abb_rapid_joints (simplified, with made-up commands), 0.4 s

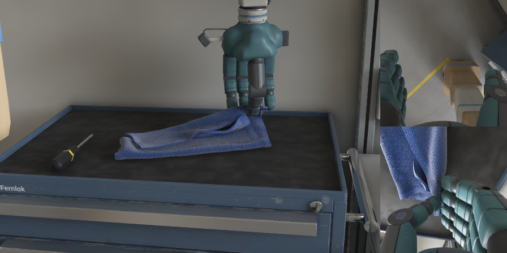R joints -8 76 60 82 -73 -2, 291 -796 75, 4 -4 -100, 87 -50 6, 0, tips 0 -18 180, 43 6 184, 14 6 184, -14 6 184, -43 6 184. L joints 49 13 57 15 -104 97, 652 242 98, 0 0 -100, 0 -100 0, 156, tips 0 97 180, 43 -93 183, 14 -93 183, -14 -93 183, -43 -93 183. Torso joints 728. Camera -586 -41 407, 79 -53 -32, -56 -82 -3
T_ROB_R: MoveAbsJ [-8.4,76.3,60.3,81.5,-72.6,-2.2], v10, fine, tool0;
T_ROB_R: g_MoveTo 0.0;
T_ROB_R: Set_thumb [0.0,-17.9,180.5];
T_ROB_R: Set_index [42.7,6.4,183.5];
T_ROB_R: Set_middle [14.2,6.4,183.6];
T_ROB_R: Set_ring [-14.2,6.4,183.6];
T_ROB_R: Set_little [-42.7,6.3,183.5];
T_ROB_L: MoveAbsJ [49.2,13.1,56.8,15.0,-104.5,97.1], v10, fine, tool0;
T_ROB_L: g_MoveTo 156.4;
T_ROB_L: Set_thumb [0.0,96.6,180.2];
T_ROB_L: Set_index [42.7,-93.4,183.4];
T_ROB_L: Set_middle [14.2,-93.4,183.4];
T_ROB_L: Set_ring [-14.2,-93.4,183.4];
T_ROB_L: Set_little [-42.7,-93.4,183.4];
Set_torso [728.5];

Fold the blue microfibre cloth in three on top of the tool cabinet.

T_ROB_R: MoveAbsJ [-9.5,77.3,61.1,82.9,-72.4,-1.8], v20, fine, tool0;
T_ROB_R: Set_thumb [0.0,13.0,164.4];
T_ROB_R: Set_index [42.7,-6.8,177.3];
T_ROB_R: Set_middle [14.2,-6.8,177.3];
T_ROB_R: Set_ring [-14.2,-6.8,177.3];
T_ROB_R: Set_little [-42.7,-6.8,177.2];
